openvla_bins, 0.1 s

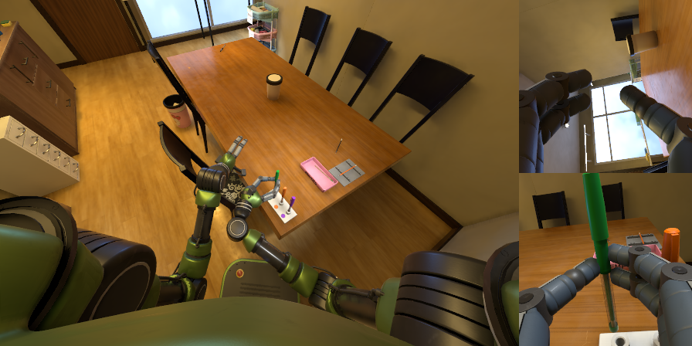R 62 36 697, 81 -50 31, 59 70 -41, 5, tips 0 -12 145, 12 9 146, -12 10 146. L -75 -123 718, 44 -77 46, -30 36 88, 24, tips 0 21 145, 12 -20 147, -12 -20 147. Base. Camera 741, 0 -54 -84

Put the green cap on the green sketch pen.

128 129 131 128 129 129 0 128 128 128 128 128 128 128 128 128 132 125 116 125 145 106 45 128 128 129 128 127 129 128 127 129 128 128 128
